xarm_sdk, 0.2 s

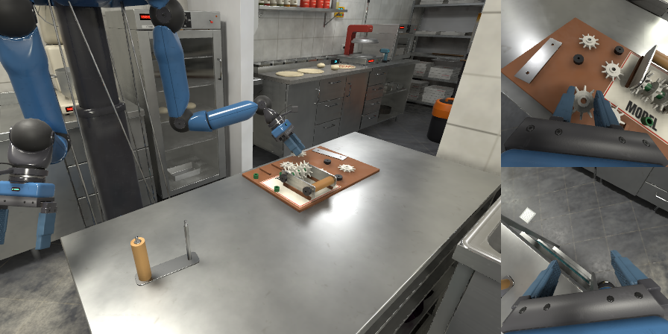R 397 -361 97, 35 -40 -85, -75 -66 0, 94. L 446 520 63, 66 27 -70, 37 -93 -1, 37. Base. Camera 1068 -339 509, -65 62 -45, 69 72 1
right.set_servo_cartesian([397.2, -360.9, 97.2, 179.9, -32.0, -48.8])
right.set_gripper_position(850)
left.set_servo_cartesian([446.4, 519.5, 63.0, -179.4, -45.4, 21.6])
left.set_gripper_position(333)
base.move(0.0, 0.0, 0.0)

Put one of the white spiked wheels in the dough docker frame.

right.set_servo_cartesian([396.9, -361.4, 97.3, 179.9, -32.0, -48.9])
left.set_servo_cartesian([445.5, 475.8, 90.1, -177.9, -43.1, 14.1])
left.set_gripper_position(275)
base.move(0.0, -0.1, 0.0)
